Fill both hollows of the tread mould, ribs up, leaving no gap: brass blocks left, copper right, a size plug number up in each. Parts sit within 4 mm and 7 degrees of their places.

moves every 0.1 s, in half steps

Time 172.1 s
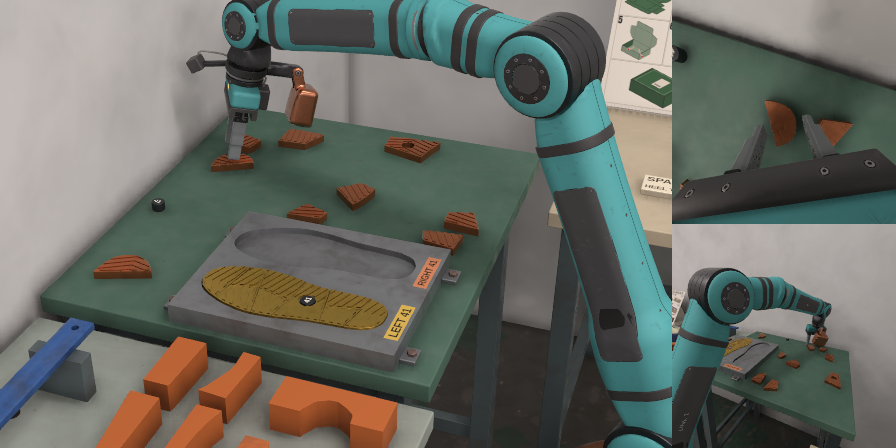C532 R457723683479598496483500598051

hold
hold
hold
hold
R501510497
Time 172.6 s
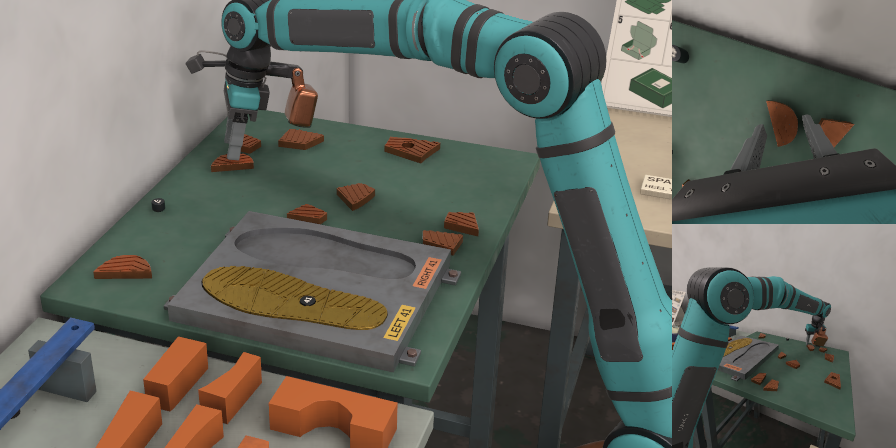C532 R457722682479598496483500598051

R501520497
R501526497
R499522498
R500512500
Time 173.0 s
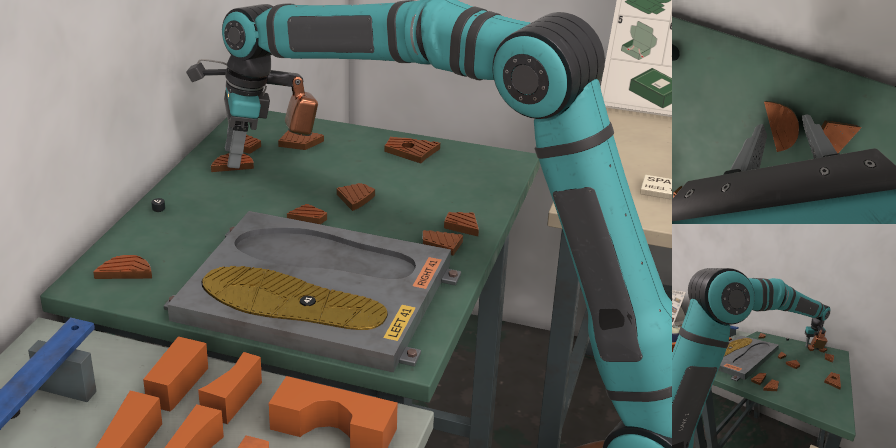C532 R457727682479598496483500598051

R502504499502500499460
R502500499502500499460
R501498497500500500461
R501498497500500500500
R501496497
R504486492500494500500
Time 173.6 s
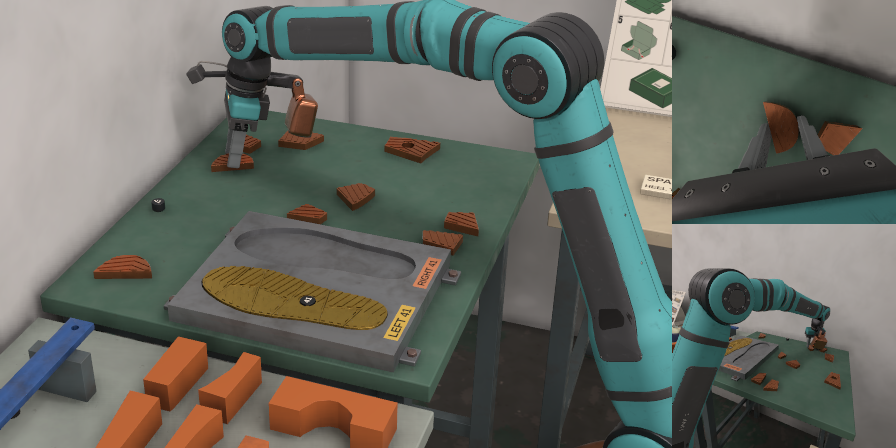C532 R457727682479598496483500598038

R510472486500484500500
R520460471500462500500
R533454456500442500500
R544456440500420500500
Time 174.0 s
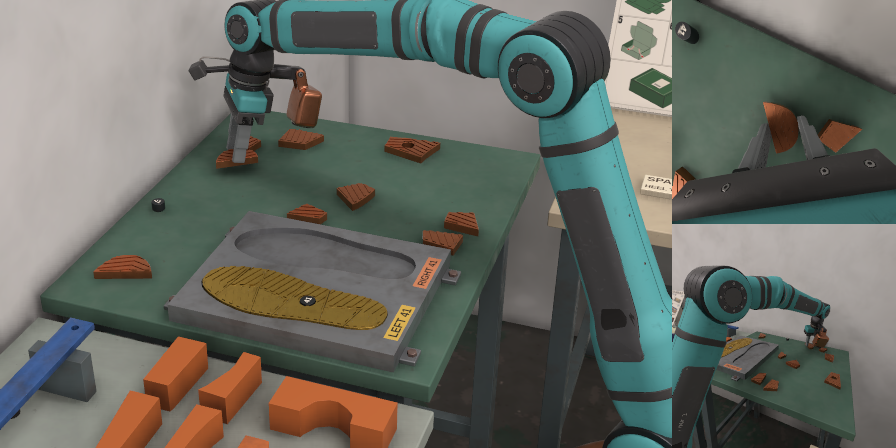C532 R460723679481598493466500594038

R553462429500404500500
R560466423500394500500
R563470420500388500500
R562474418500386500500
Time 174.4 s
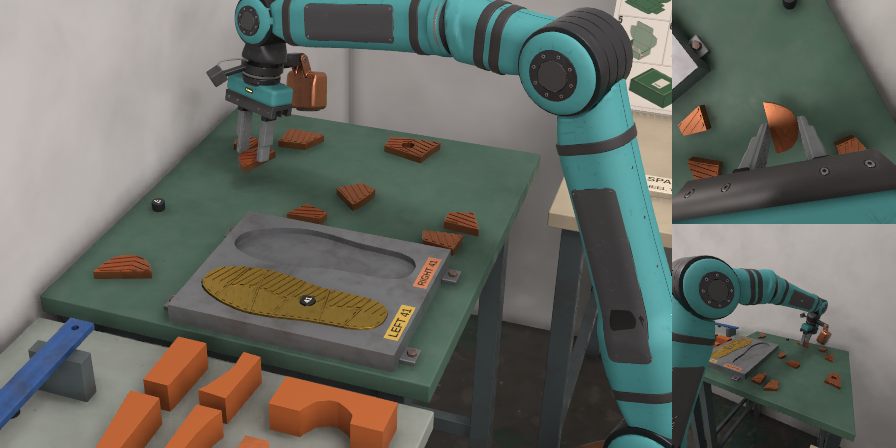C532 R468718669486598485426500567038

R562478418500386500500
R560480418500386500500
R560482418500386500500
R562484418500388500500
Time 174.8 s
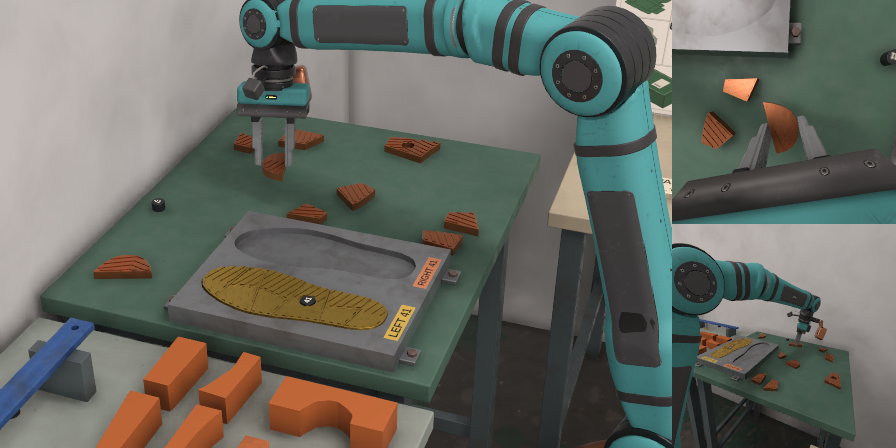C532 R479715654500598480400500500038

R562484418499388498500
R562486418499388498500
R563486420499386498500
R563488420500386500500
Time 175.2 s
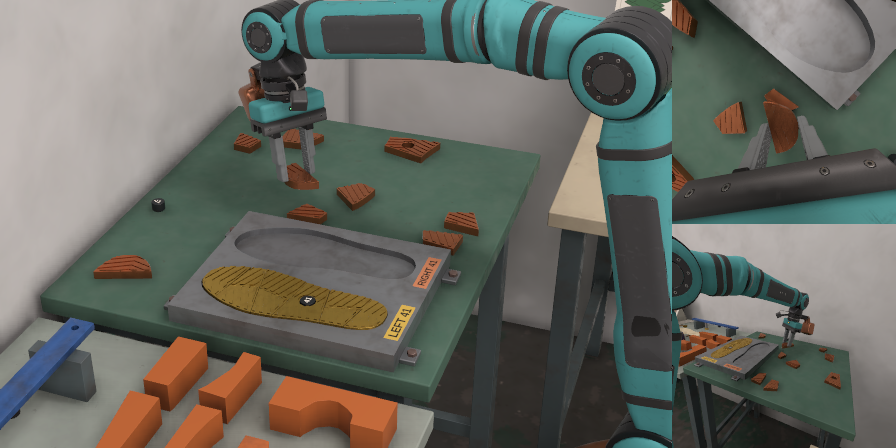C532 R487713643511598483415500447038

R563488420500386500500
R562490418500386500500
R562490418499386498500
R562492418499388498500
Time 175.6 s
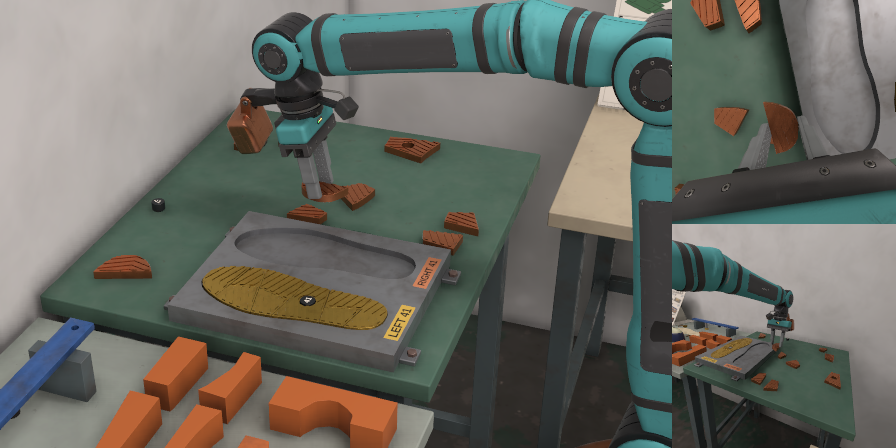C532 R499712628520598495473501404038

R563492420497388499500
R563492420498388501500
R561494420498386501500
R561496420500386500500
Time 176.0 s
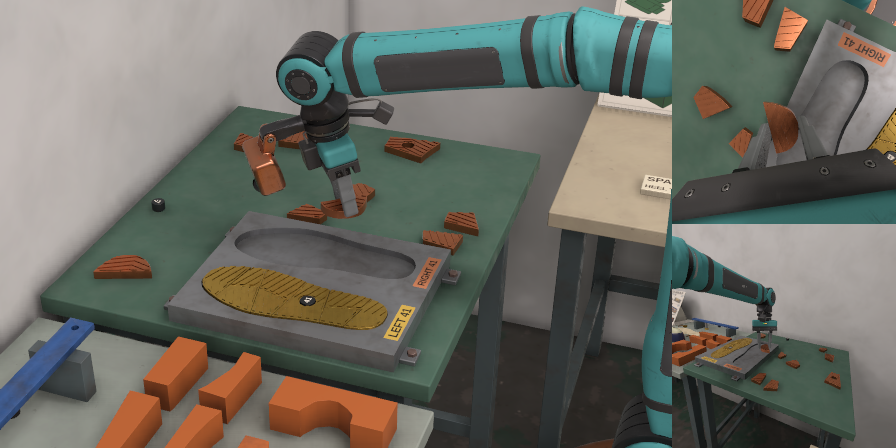C532 R508711616520598506529500404038

R563498420500386500500
R563498420500388500500
R562500422500390500500
R556504430499400498500
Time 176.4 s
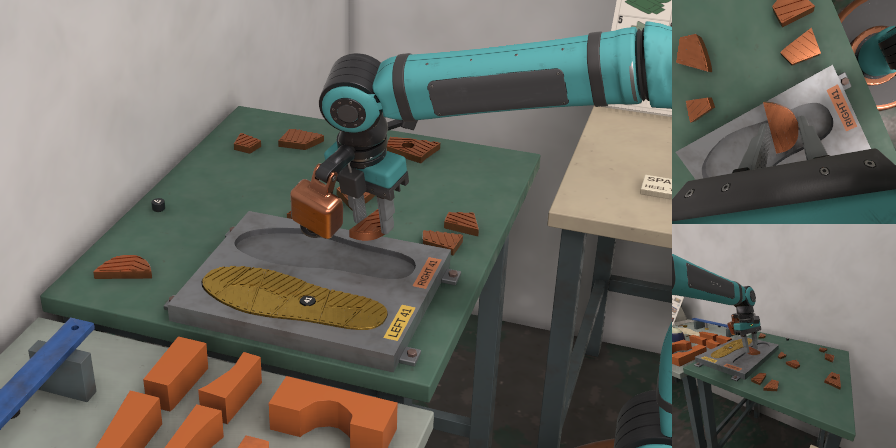C532 R519712601510598519585501448038

R548508439499416498500
R533518458497442499500
R519528475498466501500
R509530489498484501500
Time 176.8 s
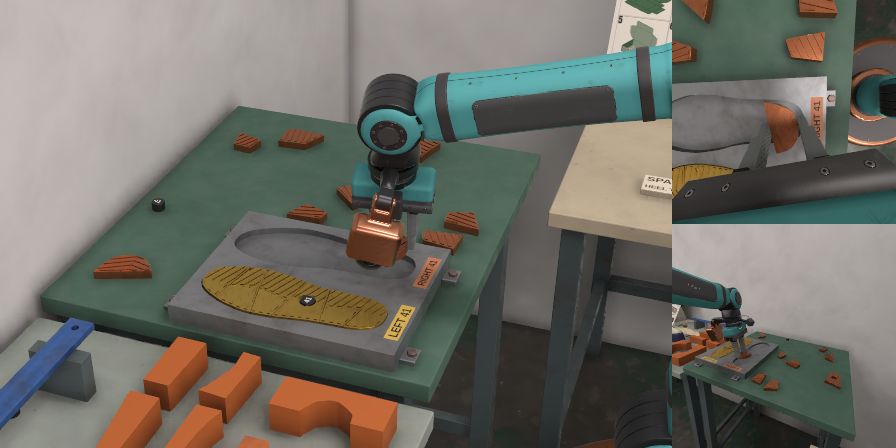C532 R525715593503598521599500485038

R505524494
R503512497
hold
hold
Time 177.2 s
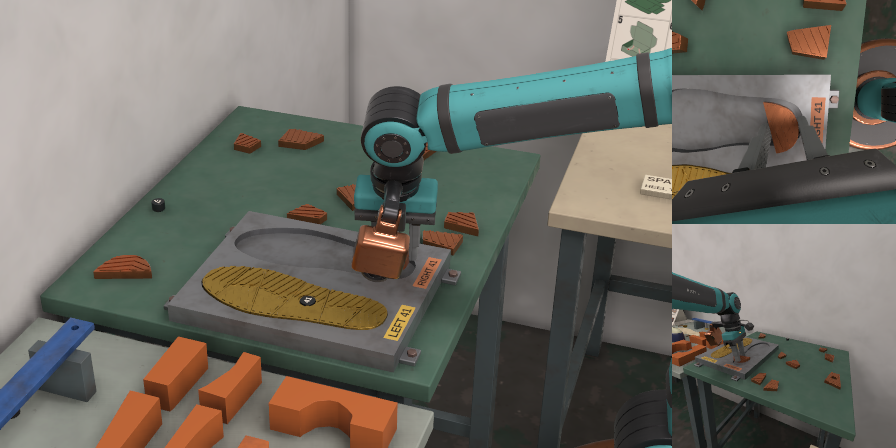C532 R526718593502598520599500488038

hold
hold
hold
R503498501
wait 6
R503496501
R503494503
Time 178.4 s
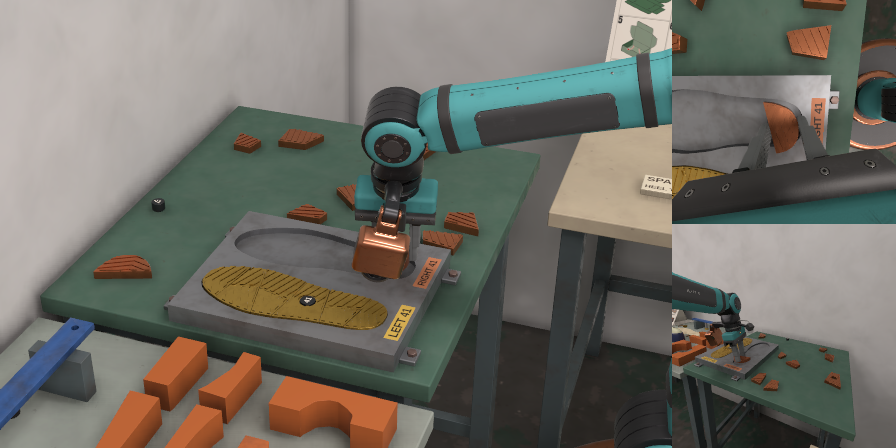C532 R526718593502598520599500488038

hold
R503496501
R502500499
R502504499
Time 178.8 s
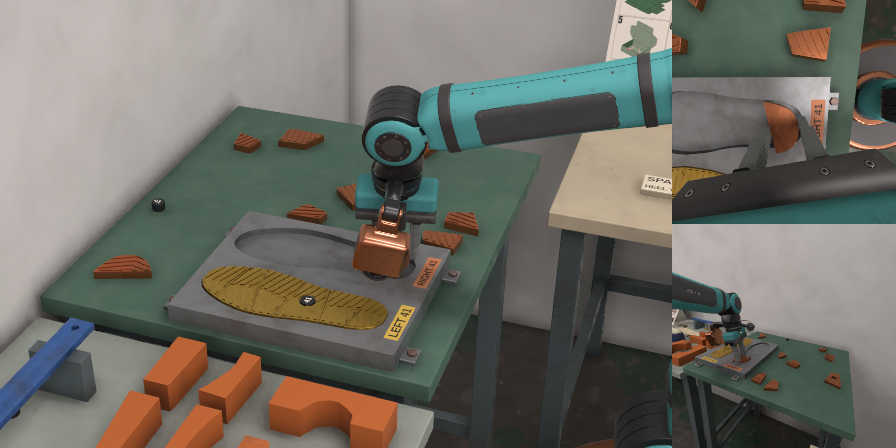C532 R526718594502598520599500488038

R502508499
R502510499
R502510499
R506508498
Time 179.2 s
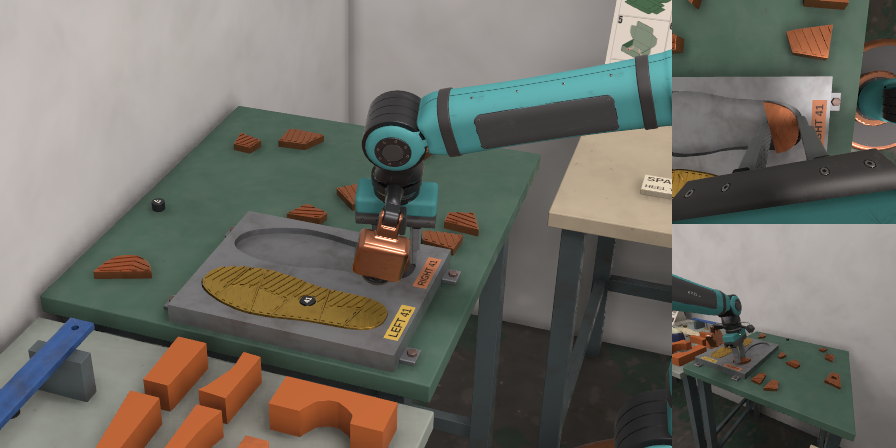C532 R526720594502598520599500488038

R508504498
R510502497
R510502497
R510502497
